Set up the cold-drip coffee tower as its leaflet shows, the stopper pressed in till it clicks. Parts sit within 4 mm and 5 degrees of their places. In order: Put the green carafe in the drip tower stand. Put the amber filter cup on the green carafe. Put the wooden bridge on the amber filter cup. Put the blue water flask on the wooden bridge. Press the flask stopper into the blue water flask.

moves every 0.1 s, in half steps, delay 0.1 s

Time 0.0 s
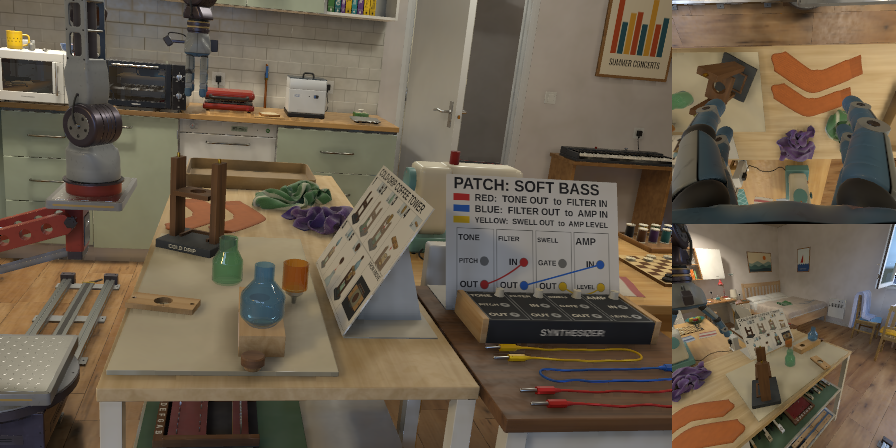C516 R413538707501600500484500599126t518426647i518574647m482574647r482426647e324467740

hold
B500499500
B500495500
B500489500
B500484500
B500479500
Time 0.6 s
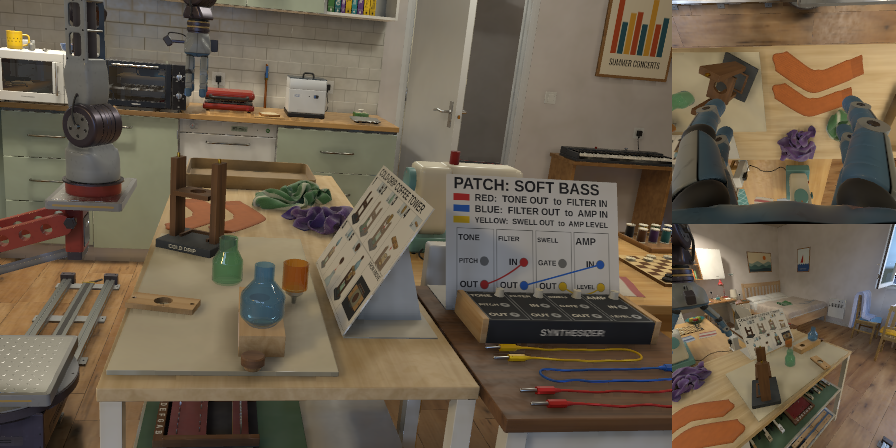C516 R413538705501600500484500599126t518426647i518574647m482574647r482426647e325467738

B500474500
B500468500
B499463501
B499459501
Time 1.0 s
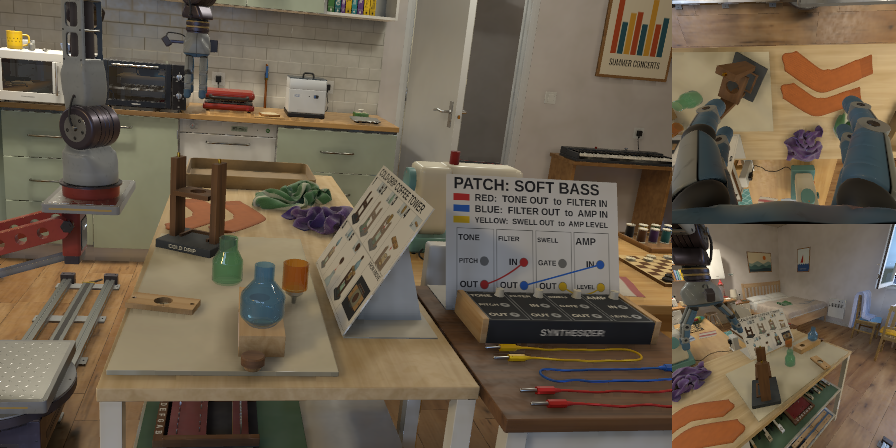C516 R415538695501600500484500599126t518426647i518574647m482574647r482426647e326467728

B500455501
B500450500
B500446500
B500442500
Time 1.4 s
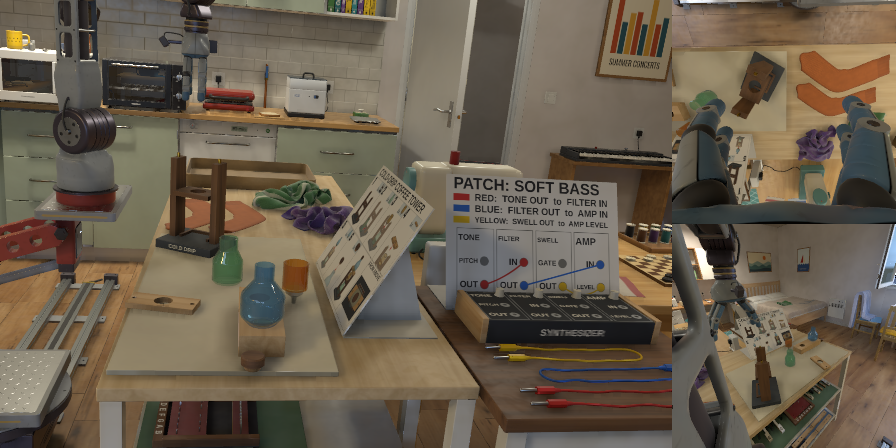C516 R417538676501600500483500599126t518426647i518574647m482574647r482426647e329467709

B499439501
B499436501
B500433501
B499430500
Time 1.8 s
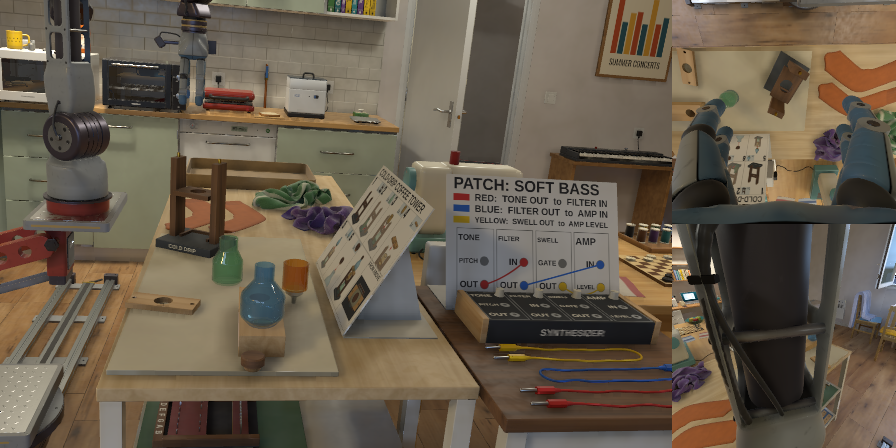C516 R421538652501600500483500599126t518426647i518574647m482574647r482426647e333467684

B499428500
B499426500
B499425501
B499424501
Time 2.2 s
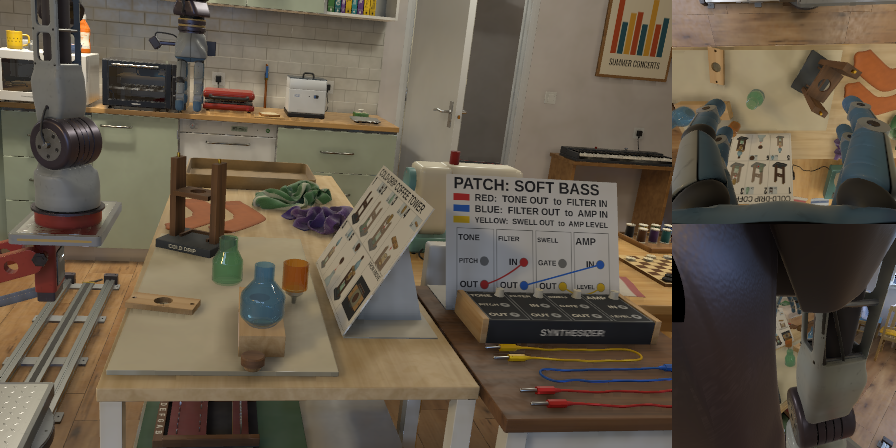C516 R426538622501600500483500599126t518426647i518574647m482574647r482426647e338467655

B500423501
B499422501
B499422501
B499423500
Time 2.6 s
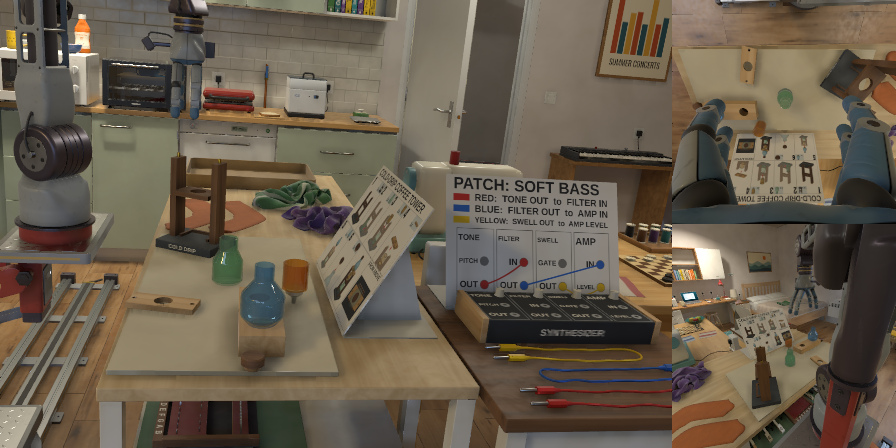C516 R431538591501600500483500599126t518426647i518574647m482574647r482426647e343467623

B499423500
B499424501
B499426501
B499428501
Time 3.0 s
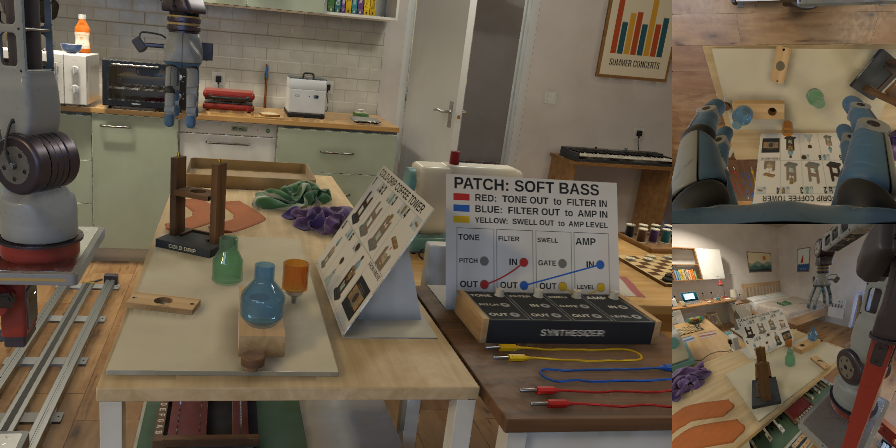C516 R437538559501600500483500598126t518426647i518574647m482574647r482426647e348467591

B499430500
B499432500
B499435501
B499438501
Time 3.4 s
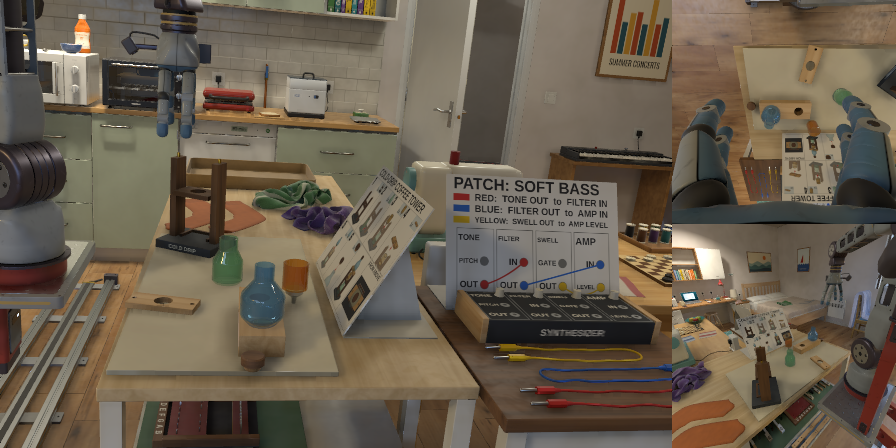C516 R441538530501600500483500598126t518426647i518574647m482574647r482426647e352467562

B499442501
B499446500
B499450500
B499453500
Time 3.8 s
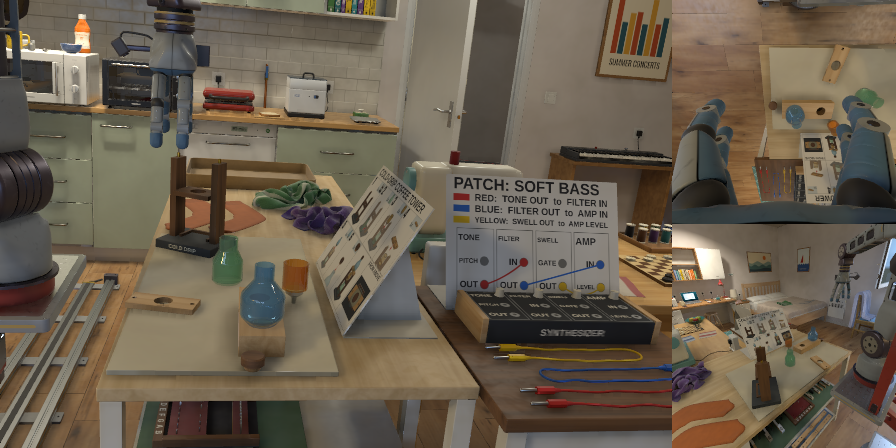C516 R445538506501600500482500598126t518426647i518574647m482574647r482426647e356467538

B499458501
B499463501
B499468500
B499473500
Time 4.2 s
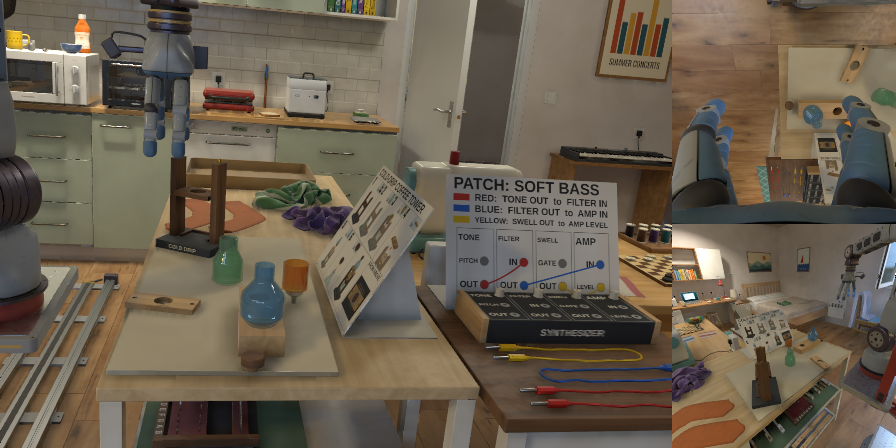C516 R447538490501600500482500598126t518426647i518574647m482574647r482426647e359467520

B500478500
B500483500
B500488500
B500494500
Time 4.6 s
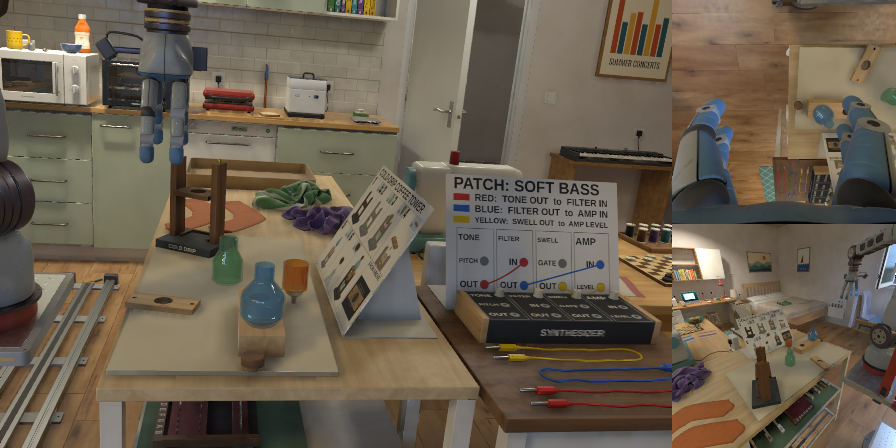C516 R449538479501600500482500598126t518426647i518574647m482574647r482426647e361467510

hold
hold
hold
hold
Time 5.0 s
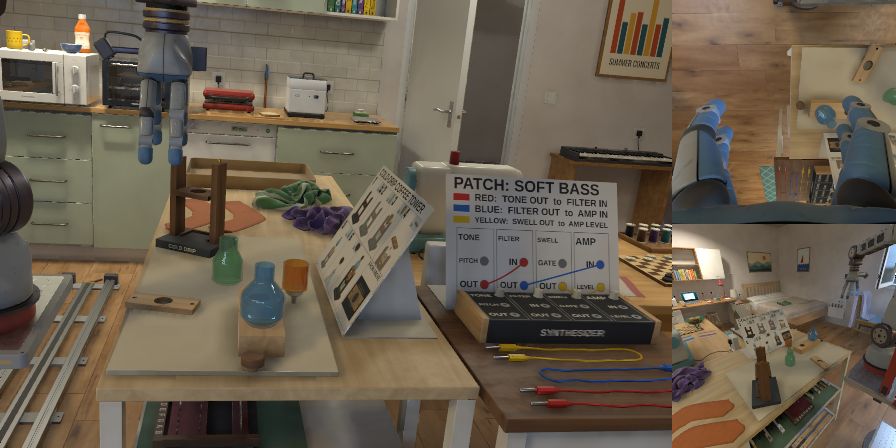C516 R449538477501600500482500598126t518426647i518574647m482574647r482426647e361467509

hold
R502510523t500503500i500497500m500497500r500503500
R506520550t500507500i500493500m500493500r500507500
R509534574t500510500i500490500m500490500r500510500
R510544589t500511500i500490500m500490500r500510500
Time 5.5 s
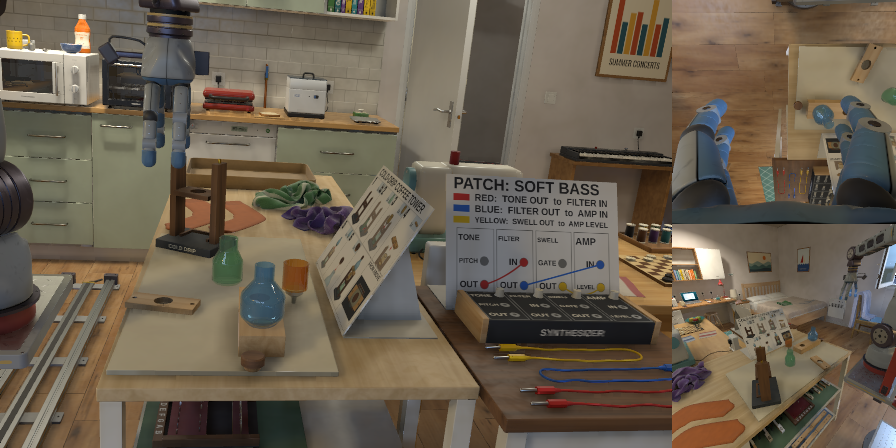C516 R450540482501600500482500598125t518429647i518570647m482570647r482430647e360467509

R513550598t500509500i500490500m500490500r500510500
R511550599t500507500i500496500m500496500r500504500
R511552599i500496500m500496500r500504500
R511552599t500502501i500488501m500488501r500512501
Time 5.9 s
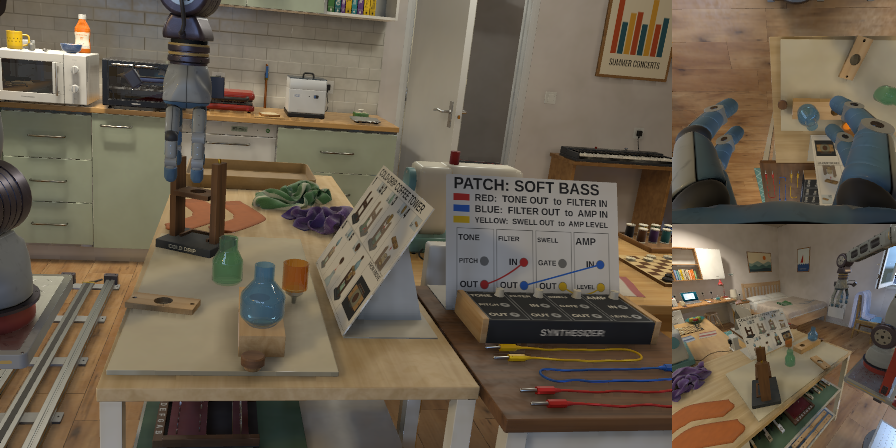C516 R452550501500600499482501598101t518442647i518559647m482559647r482441647e360467507

R508552599502494496500t500495500i500500499m500500499r500500499
R503550599503486492500t500498499i500501499m500501499r500499499
R497550599505482490500t500501499
R494550599506478489500
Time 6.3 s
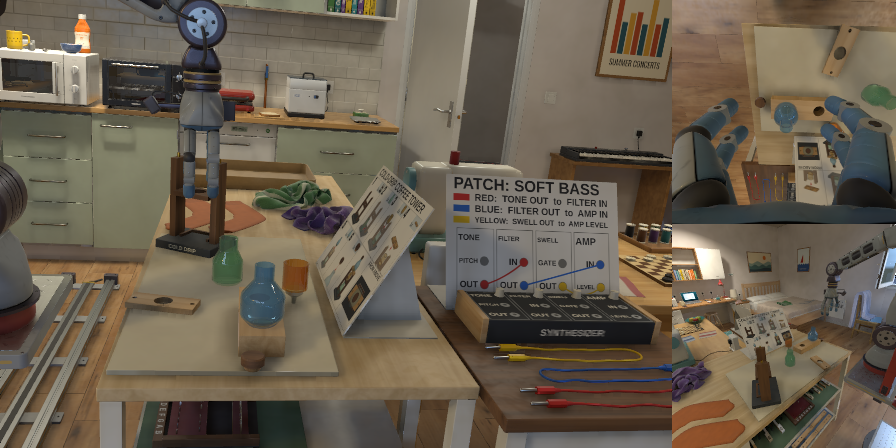C516 R454561522503600500478501597099t518440647i518555647m482555647r482445647e364467506

R491550599505476487500
R491550599506474486500
R494554599509472486500
R494554599509472486500
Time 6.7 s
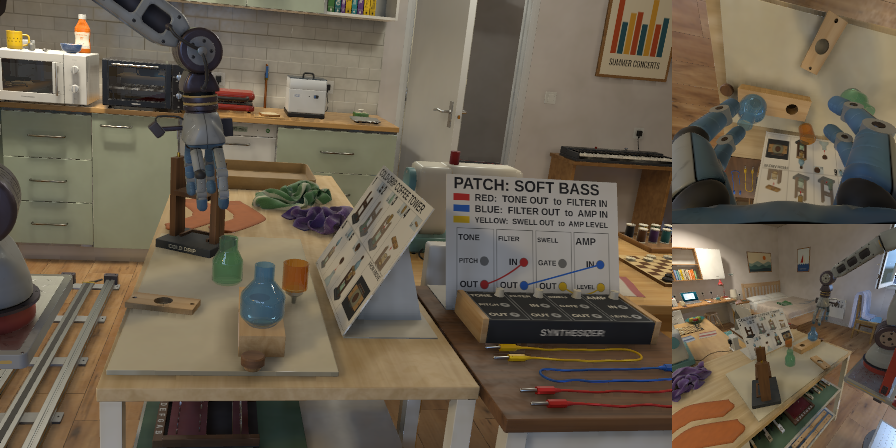C516 R452571543511599503462501593098t518443647i518557646m482557646r482443646e368467507

R494554596509472486500
R494554596510472488500
R497554596510472488500
R498556598510474488500
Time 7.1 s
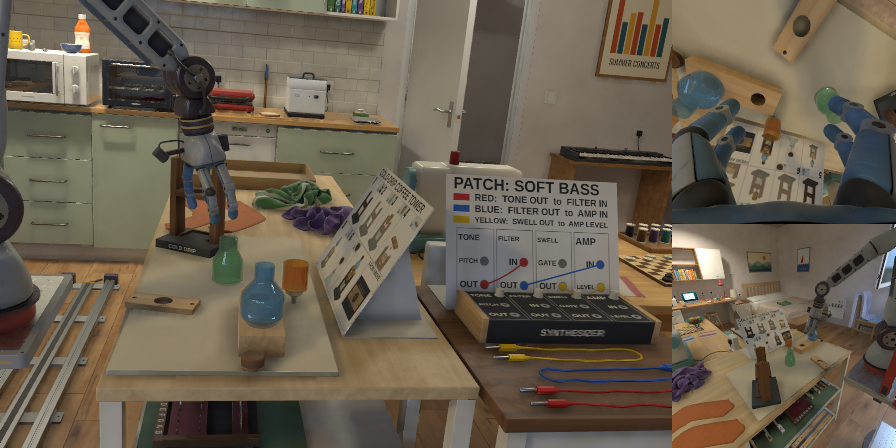C516 R451583564519598512444501583098t518443647i518557646m482557646r482443646e376467513

R499556595510476490500
R499556592509478492500
R501550576507482493500
R500540558507488496500
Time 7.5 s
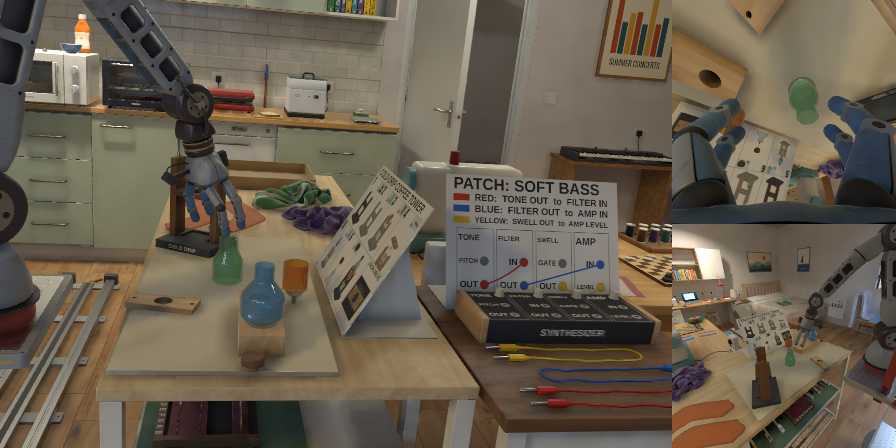C516 R450594584523595521431501572098t518443647i518557646m482557646r482443646e386470524

R502522531
R501508513501498499500
R501500501
hold
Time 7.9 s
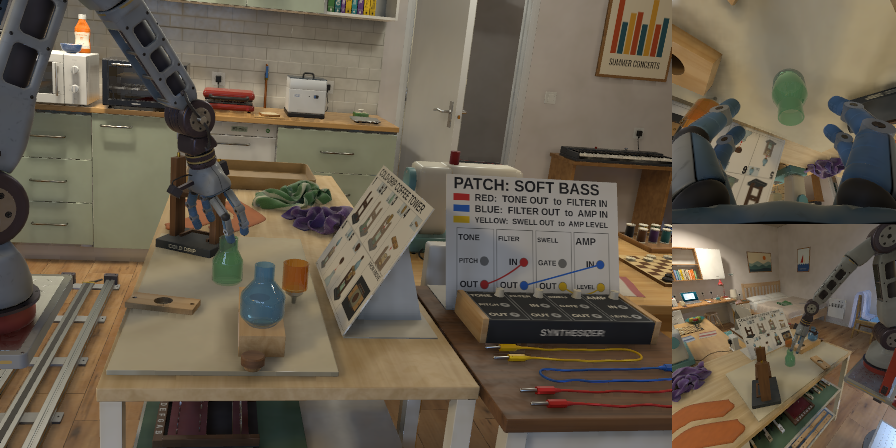C516 R450599592523594525427500569098t518443647i518557646m482557646r482443646e390472530

Rt500504500i500497500m500497500r500503500
R498508504t500508500i500494500m500494500r500506500
R495520510t500510500i500491500m500491500r500509500
R497532514t500510500i500489500m500489500r500511500
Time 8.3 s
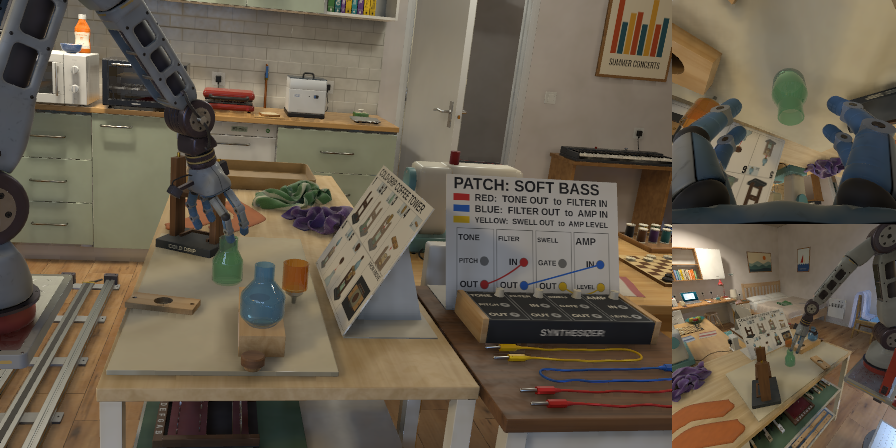C516 R450600592524594525427500569092t518447647i518555646m482555646r482445646e391472531

R499538517t500506500i500488500m500488500r500512500
R502538514t500504500i500488500m500488500r500512500
R505534511t500503500i500488500m500488500r500512500
R505524506t500505500i500488500m500488500r500512500
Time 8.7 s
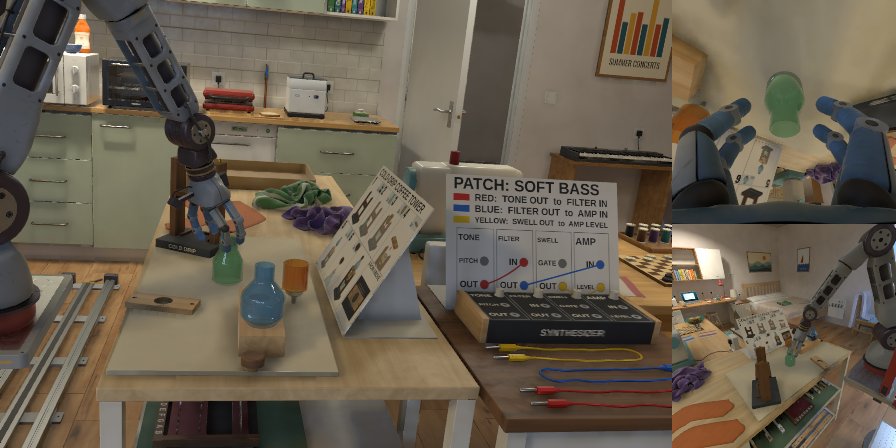C516 R450607596523594525427500569070t518456647i518542646m482542646r482458646e395475537

R504514504t500507500i500488500m500488500r500512500
R501506501t500509500i500488500m500488500r500512500
Rt500510500i500495500m500495500r500506500
Rt500511500i500496500m500499500r500501500
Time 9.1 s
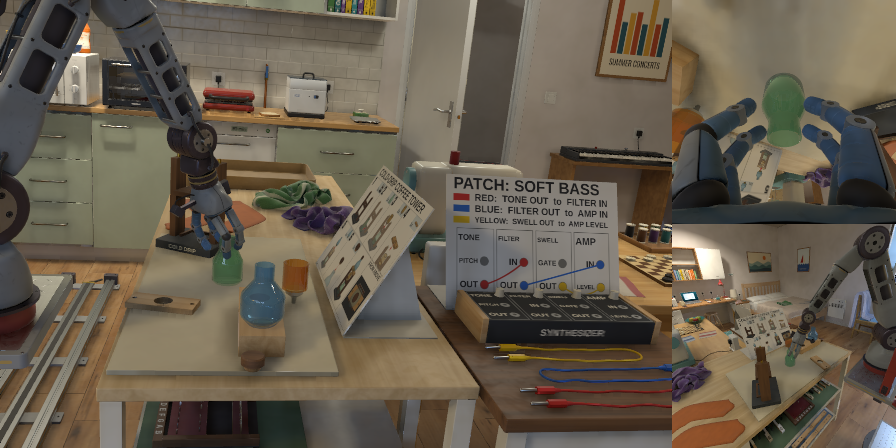C516 R451611597523594525427500569049t518463647i518528646m482528646r482472646e398477539

Rt500511500i500497500m500501500r500499500
Rt500501500i500494499m500493499r500507499
Rt500504498i500487496m500484496r500516496
Rt500508496i500480493m500476492r500524492
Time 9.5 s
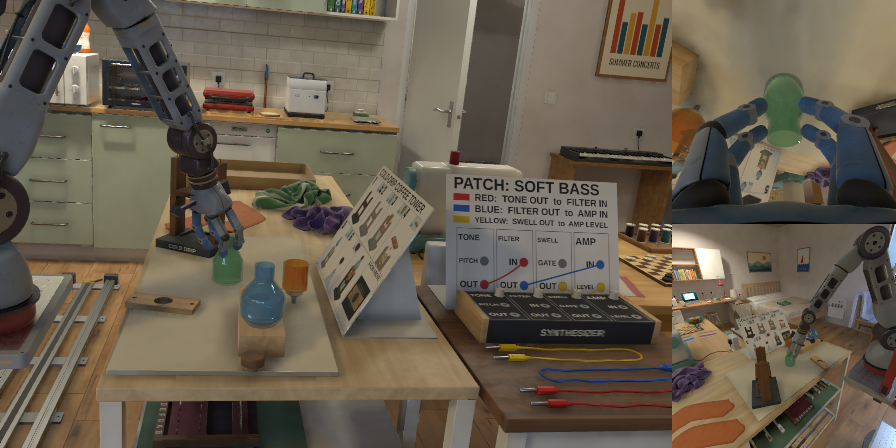C516 R451611597524594525427500569032t518475647i518523646m482528647r482472647e398477539

Rt500511496i500482493m500476492r500524492
Ri500489496r500524492
Rt500502499i500496499
R500498500t500499500i500501501m500478492r500523492
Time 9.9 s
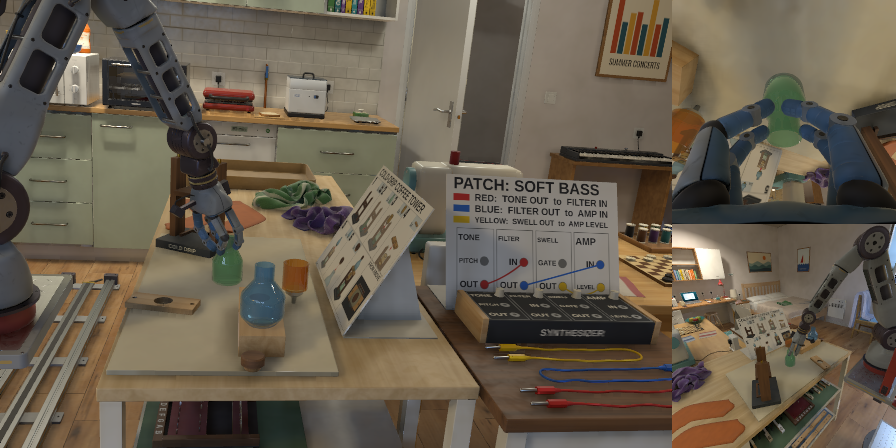C516 R451611597524594525427500569005t518484643i518504639m482526646r482474646e398477539

R497486503500498500500t500497501i500504502m500480494r500520494
R493472510500494500500t500497501i500504502m500481494r500519494
R474466530500484500500i500503501m500480494
R453470552500472500500t500501500i500499500m500478493r500522493
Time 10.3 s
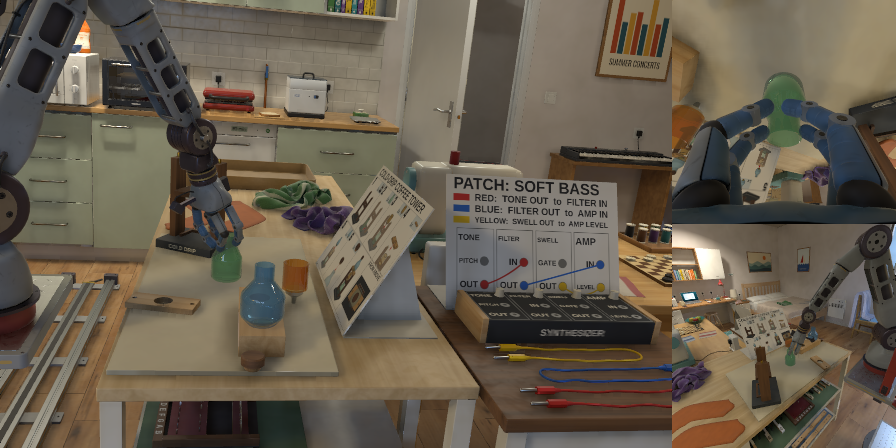C516 R450608597523594525426500567008t518482643i518506641m482526646r482474646e396476538

R434472570500460500500t500502499i500497498m500477492r500523492
R428472578501454501500
R424472583501462501500i500498499
R424476583501476501500
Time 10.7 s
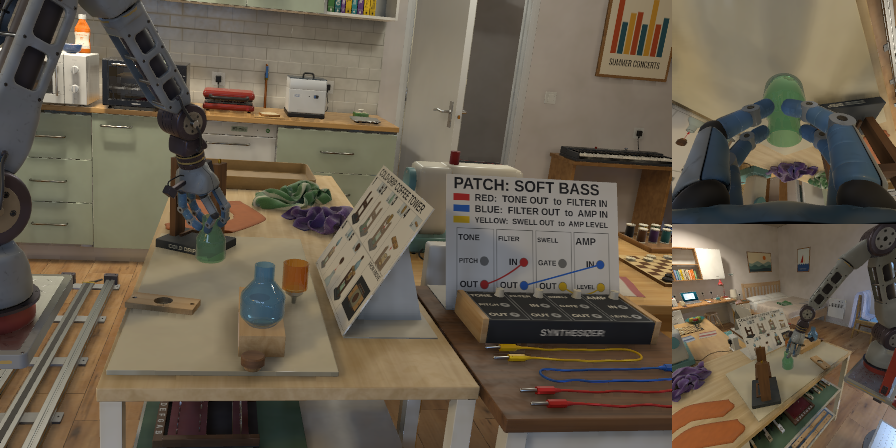C516 R438602611516594530411500546006t518483643i518505640m482526646r482474646e390475539

R424484583500488500500
R428492581
R440498567
R457502548
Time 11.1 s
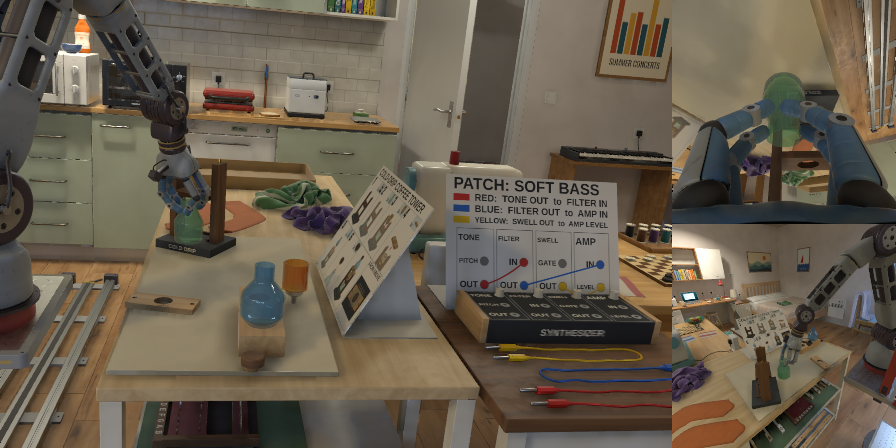C516 R422599628513594531407501536005t518483642i518504640m482526646r482474646e385476545

R478504523
R491502508
hold
hold
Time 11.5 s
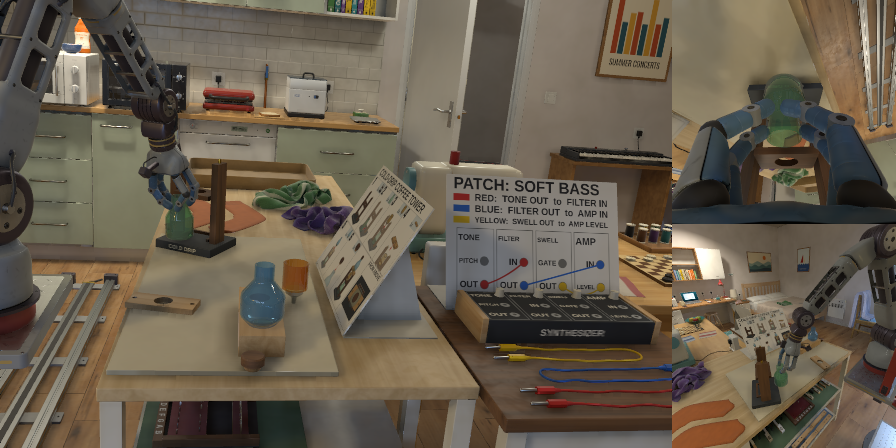C516 R416599634512594531407500536005t518483642i518504640m482526646r482474646e383477549

hold
hold
hold
hold
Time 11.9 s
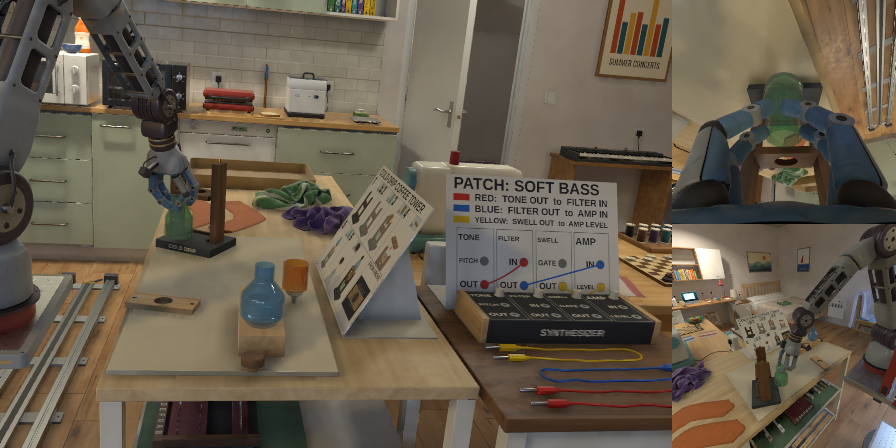C516 R416599634512594532407500536005t518483642i518504640m482526646r482474646e383477549

hold
hold
hold
hold
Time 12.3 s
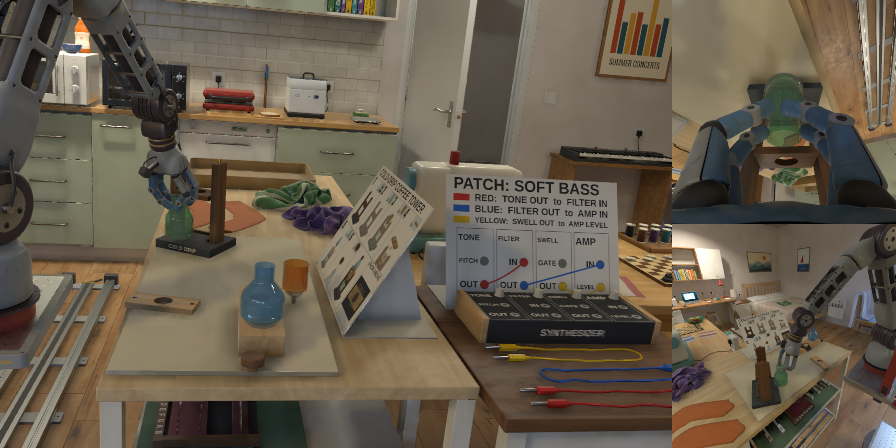C516 R416599634512594532407500536005t518483642i518504640m482526646r482474646e383477549

R500512500
R500522503
R504526513
R509520524
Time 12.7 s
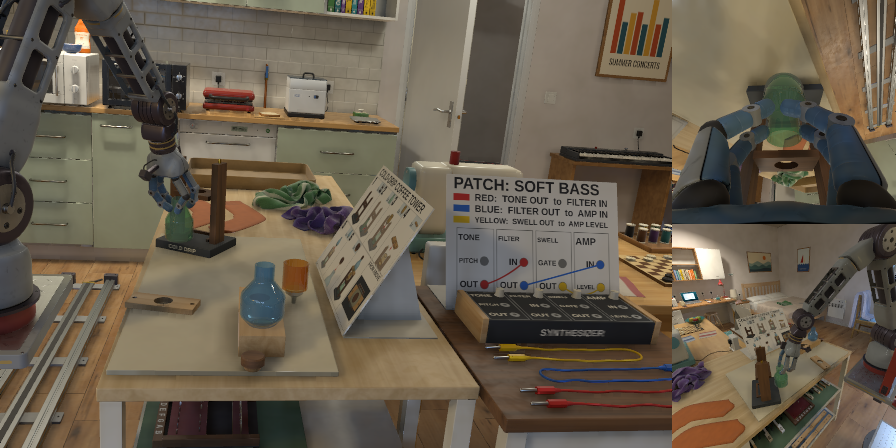C516 R416601635512594532407500536005t518483642i518504640m482526646r482474646e384478551

R513514534
R513506537
R509504527
R505506514
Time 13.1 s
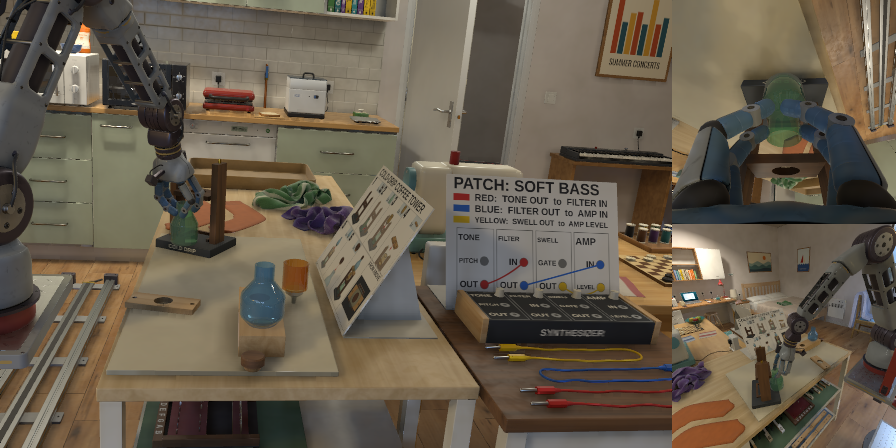C516 R418605641512594532407500536005t518483642i518504640m482526646r482474646e386481557

R503504506
hold
hold
R500500497i500501500
Rt500494502i500509503m500486496r500514496
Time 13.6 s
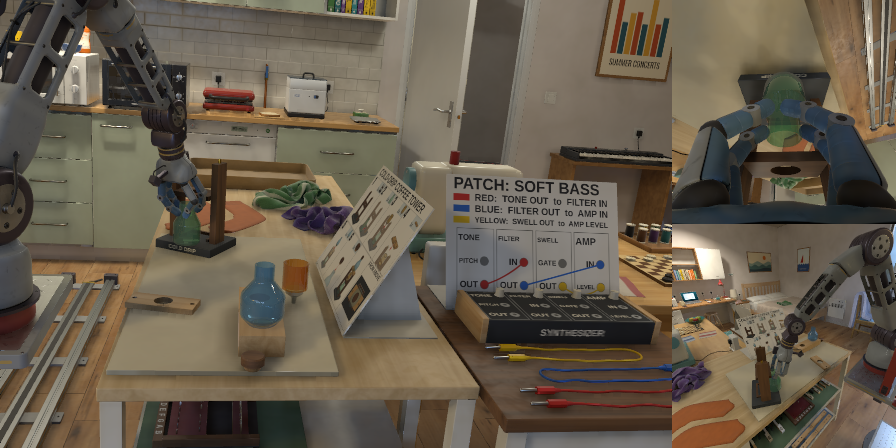C516 R419605643512594532407500536005t518483642i518504640m482526646r482474646e387482558

R499500499t500483504i500525507m500503500r500497500
Rt500477504i500535507m500514501r500486501
Rt500481502i500530504m500517500r500484500
Rr500484500
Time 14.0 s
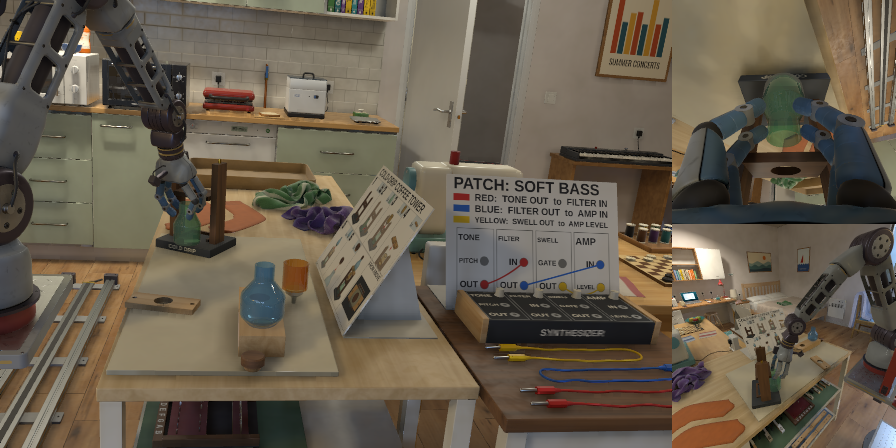C516 R419605643512594532407500536039t518469646i518524646m482529646r482470646e387482558

Rm500507500r500493500
Rm500502500r500498500
R500500497r500501500
R499502493m500499500
